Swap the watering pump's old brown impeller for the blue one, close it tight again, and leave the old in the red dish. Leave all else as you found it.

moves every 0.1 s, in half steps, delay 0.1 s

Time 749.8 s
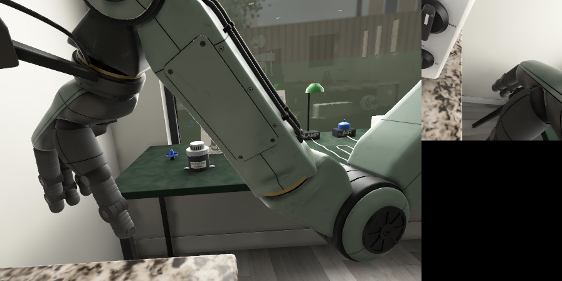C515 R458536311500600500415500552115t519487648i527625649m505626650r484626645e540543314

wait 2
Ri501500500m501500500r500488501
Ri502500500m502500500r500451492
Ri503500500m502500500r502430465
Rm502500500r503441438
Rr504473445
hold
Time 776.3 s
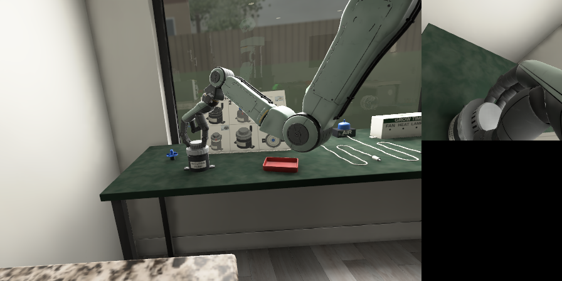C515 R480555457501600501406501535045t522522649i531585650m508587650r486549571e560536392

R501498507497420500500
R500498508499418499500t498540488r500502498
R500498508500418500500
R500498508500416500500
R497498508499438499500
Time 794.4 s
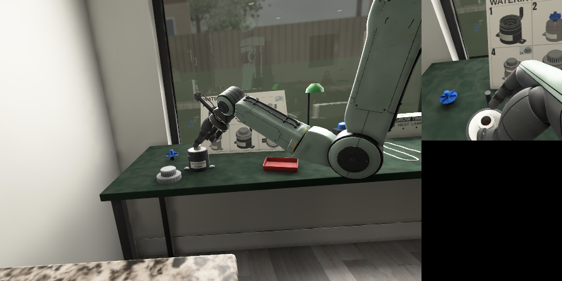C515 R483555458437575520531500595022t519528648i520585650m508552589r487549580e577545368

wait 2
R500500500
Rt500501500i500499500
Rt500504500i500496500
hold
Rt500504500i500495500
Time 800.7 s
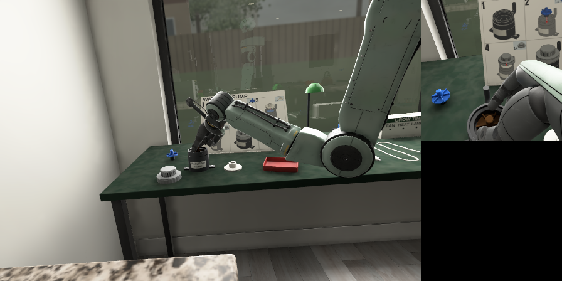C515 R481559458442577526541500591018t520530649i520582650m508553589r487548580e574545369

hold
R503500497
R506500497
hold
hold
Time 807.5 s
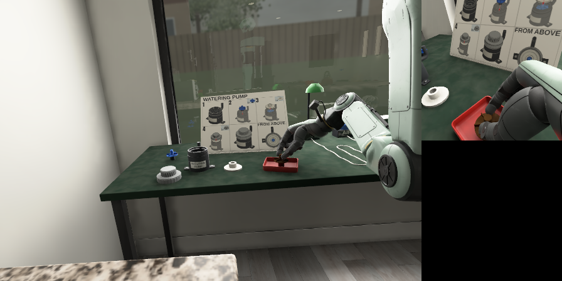C515 R560568443437577491486500599008t520536648i522573650m508553576r487551568e585544336

Rt500499501m500500504r500499507
Rm500500503r500499506
R500498500m500500503r500499505
R500488500m500501504
R499474501m500500503
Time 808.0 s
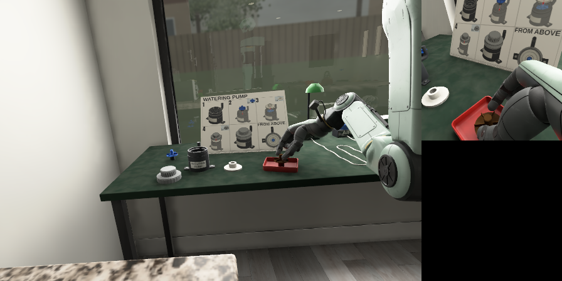C515 R560568443437577491486500599016t520531649i520581650m508552585r487549578e585544336

R493458504m500500503
R484442507
R466430517
R448424527
R436428532
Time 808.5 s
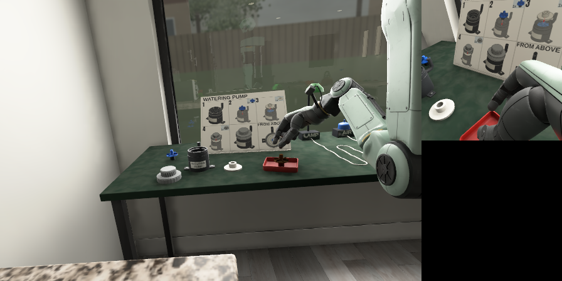C515 R557557444437577491486500599016t520532649i520581650m508552589r487548579e588545341

R431436535500502503500
R426438537
R425442538
R424448539500502503500
R421456542
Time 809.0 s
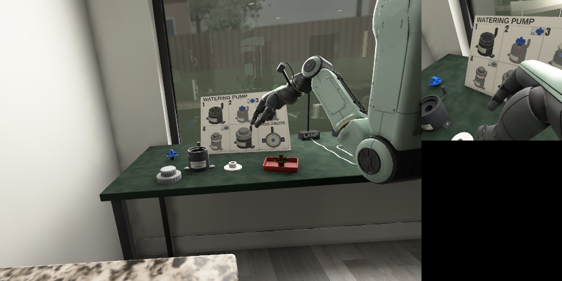C515 R537537455437577491487500599016t520532649i520581650m508552589r487548579e590547361

R415470542
R411484544
R411500546501502501500
R412512545
R414524544500502503500
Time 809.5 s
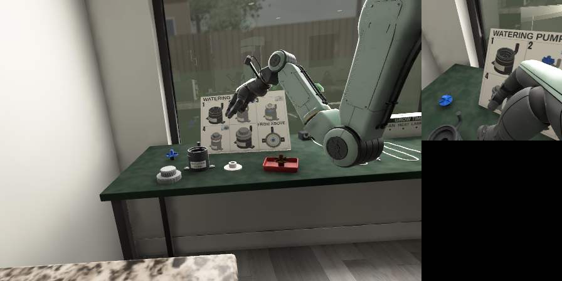C515 R513530467436576492488501599016t520532649i520581650m508553589r487548579e581544380

R415532545
R416538544501504501500
R419544541
R421550539
R422554541503502503500
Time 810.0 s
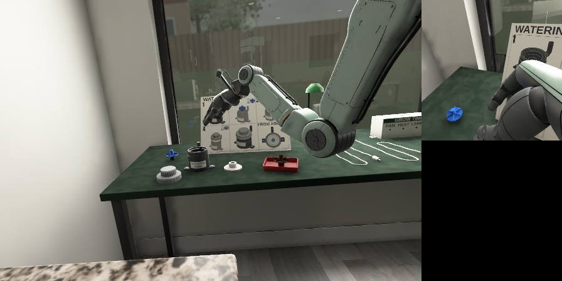C515 R491538478435576492489501599016t520532649i520581650m508553589r487548579e571540390

R425556541
R429558539501504501500
R433556535
R445550530501504501500
R472530517
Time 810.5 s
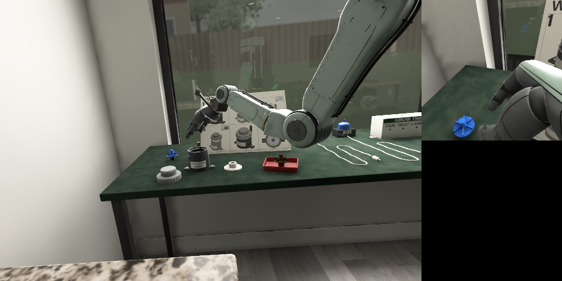C515 R468553491434575493490501600016t520532649i520581650m508553589r487548579e561534398

R496512507
hold
hold
hold
R500502500
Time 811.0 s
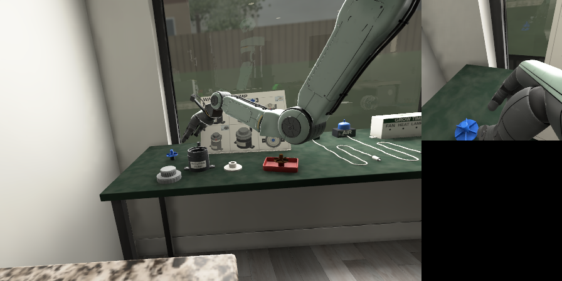C515 R464557493434575494492500600016t520532649i520581650m508553589r487548579e559533399

hold
R501500501
hold
hold
R493504499
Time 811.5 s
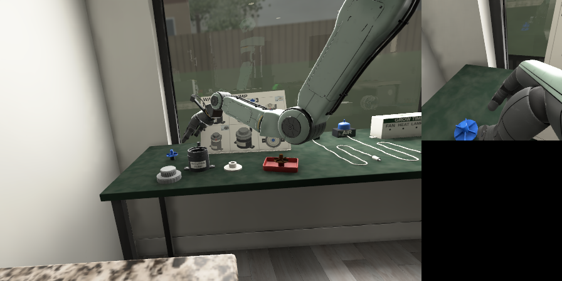C515 R464557493434575494492500600016t520532649i520581650m508553589r487548579e559533399

R462520499
R431536496
R431542496
R451540496
R472532497
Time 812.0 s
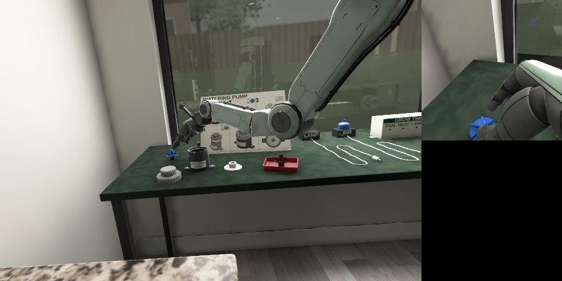C515 R451565493434575494492501600016t520532649i520581650m508553589r487548579e553529401

R486526497
R494514500
hold
hold
R500500500
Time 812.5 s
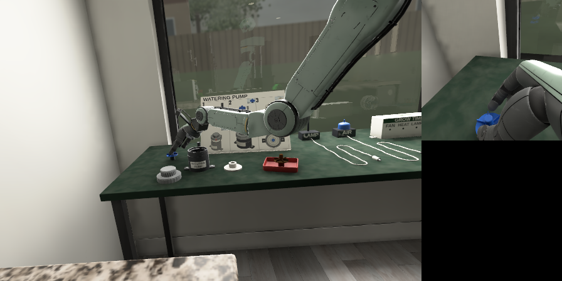C515 R448570492434575494492500600016t520532649i520581650m508553589r487548579e550528402

hold
R500498497
R501496496
hold
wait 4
R501498499
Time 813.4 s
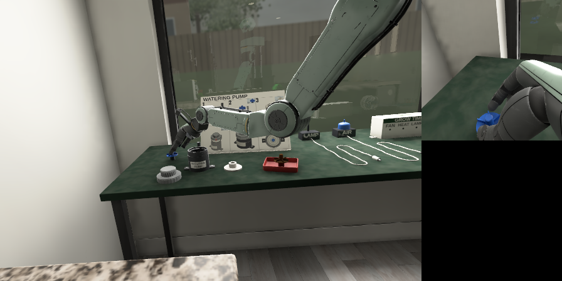C515 R449569492434575494492500600016t520532649i520581650m508553589r487548579e550528402

hold
hold
hold
Rt500505500i500497500
Rt500506500i501495500
Rt500506500
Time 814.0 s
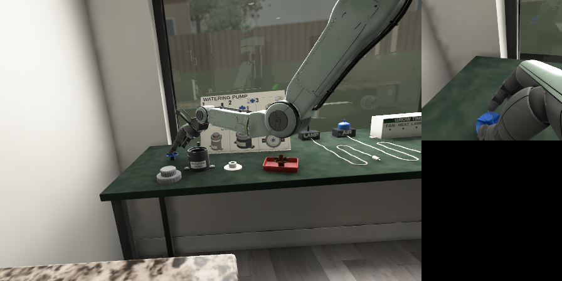C515 R449569492434575494492500600015t520533649i520580650m508553589r487548579e551528402

Rt500506500i501495500
Rt500505499i500495500
Rt500506499i500495500
Ri500495500
Rt500499500i500499500
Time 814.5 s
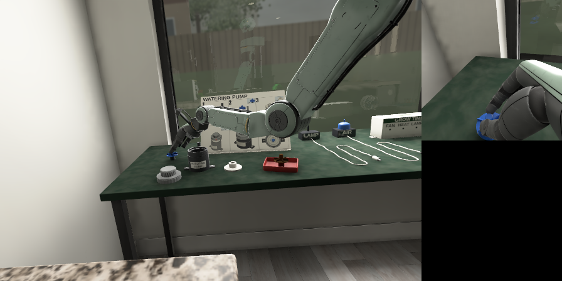C515 R449569492434575494492500600002t520542649i521572650m508553589r487548579e551528402

Rt500503499i501496498m500500499r500500499
Rt500507497i501492497m500500496r500500497
Rt501510497i502491497r500500496
Ri501492498m500500496
R500488500m500500496r500500497
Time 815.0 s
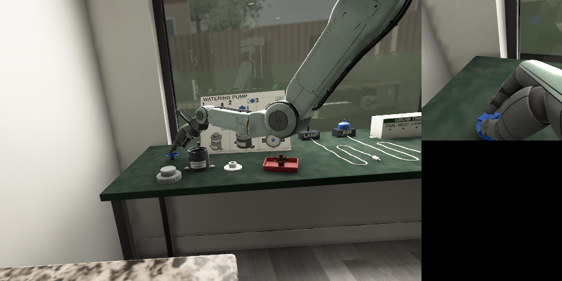C515 R449569492434575494492500600000t520542648i522570650m508553586r487549576e551528402

R500470500m500500496r500500497
R506448494499502501500m500500496r500500497
R516428484500504503500m500500496r500501497
R528424472501510507500
R543436458501514510500m500500497r500501497
